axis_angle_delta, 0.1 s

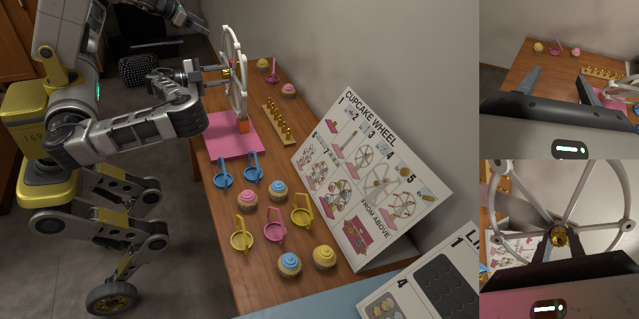R 490 -11 255, 100 -2 0, 1 60 80, 32. L 484 255 301, 81 8 -58, 5 -100 -7, 70. Base. Camera 274 -897 768, 21 69 -70, 96 -29 0

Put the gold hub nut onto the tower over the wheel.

right position: 0.1 0.0 -0.1; rotation: 1.00 -0.02 0.00 25.5; gripper: 2.2
left position: 0.0 0.0 -0.1
